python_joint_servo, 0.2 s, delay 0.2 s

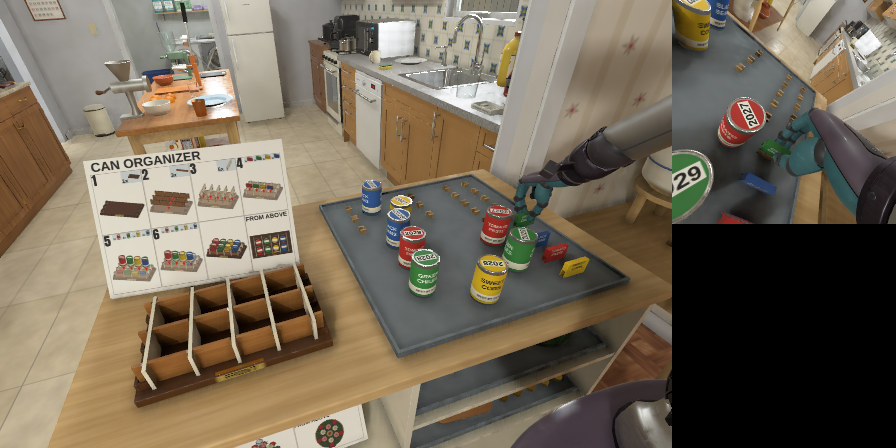R joints 49 32 19 100 30 21 -61, 541 -236 74, 0 0 -100, 100 0 0, 7, tips 15 35 125, 24 57 126, 7 57 125, -10 40 60, -21 40 54. Torso joints 672. Base. Camera 32 382 528, 79 -22 -57, -30 -95 -5
arm.servo_j([0.863, 0.556, 0.339, 1.746, 0.528, 0.373, -1.068])
arm.gripper.move(0.007)
arm.move_thumb(0.015, 0.035, 0.125)
arm.move_index(0.024, 0.057, 0.126)
arm.move_middle(0.007, 0.057, 0.125)
arm.move_ring(-0.010, 0.040, 0.060)
arm.move_little(-0.021, 0.040, 0.054)
torso.move(0.672)
base.move(0.000, 0.000, 0.000)

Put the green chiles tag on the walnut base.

arm.servo_j([0.846, 0.515, 0.314, 1.730, 0.511, 0.425, -1.029])
arm.gripper.move(0.000)
arm.move_thumb(0.016, 0.045, 0.122)
arm.move_index(0.023, 0.052, 0.124)
arm.move_middle(0.006, 0.053, 0.123)
arm.move_ring(-0.010, 0.041, 0.058)
arm.move_little(-0.021, 0.041, 0.052)
